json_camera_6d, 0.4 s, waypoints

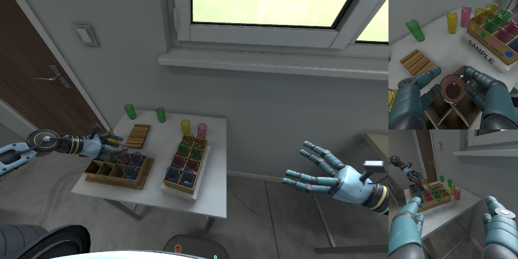R 297 94 403, -69 -37 62, 71 -52 48, 112, tips 19 -66 131, 19 66 131, -19 66 131, -19 -66 131. L -304 72 579, 57 15 81, 59 61 -53, 42, tips 19 29 131, 19 -29 131, -19 -30 131, -19 30 131. Base. Camera 629, 0 -66 -75
{"right": {"position": [0.297, 0.094, 0.403], "rotation": [-0.145, -0.772, -0.619, 0.710, -0.517, 0.478], "gripper": 0.112, "thumb": [0.019, -0.066, 0.131], "index": [0.019, 0.066, 0.131], "middle": [-0.019, 0.066, 0.131], "ring": [-0.019, -0.066, 0.131]}, "left": {"position": [-0.304, 0.072, 0.579], "rotation": [0.575, -0.776, -0.259, 0.589, 0.612, -0.527], "gripper": 0.042, "thumb": [0.019, 0.029, 0.131], "index": [0.019, -0.029, 0.131], "middle": [-0.019, -0.030, 0.131], "ring": [-0.019, 0.030, 0.131]}, "base": [0.000, 0.000, 0.000]}

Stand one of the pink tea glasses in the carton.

{"right": {"position": [0.297, 0.094, 0.403], "rotation": [-0.145, -0.771, -0.620, 0.710, -0.517, 0.478], "gripper": 0.112, "thumb": [0.019, -0.066, 0.131], "index": [0.019, 0.066, 0.131], "middle": [-0.019, 0.066, 0.131], "ring": [-0.019, -0.066, 0.131]}, "left": {"position": [-0.304, 0.100, 0.611], "rotation": [0.576, -0.776, -0.257, 0.589, 0.612, -0.528], "gripper": 0.042, "thumb": [0.019, 0.029, 0.131], "index": [0.019, -0.029, 0.131], "middle": [-0.019, -0.015, 0.128], "ring": [-0.019, 0.016, 0.128]}, "base": [0.000, 0.000, 0.000]}
